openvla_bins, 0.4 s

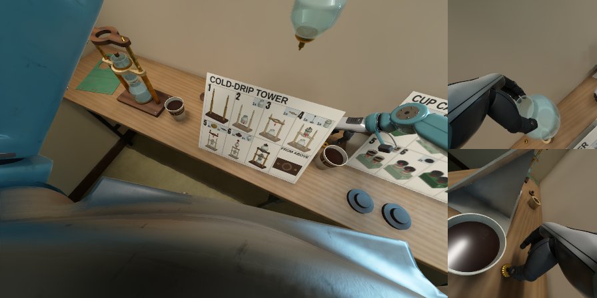R 423 -45 609, 0 44 90, -78 -56 28, 29, tips 15 16 124, 15 77 125, 6 43 74. L 198 -323 262, 0 44 90, -48 79 -39, 49, tips 15 -13 124, 21 -76 125, 4 -77 126. Base. Camera 1349, 0 -44 -90

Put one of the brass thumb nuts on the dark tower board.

133 131 132 128 128 127 78 128 128 128 128 128 128 128 128 128 128 128 128 128 128 128 90 127 128 129 128 128 128 128 128 128 128 128 128
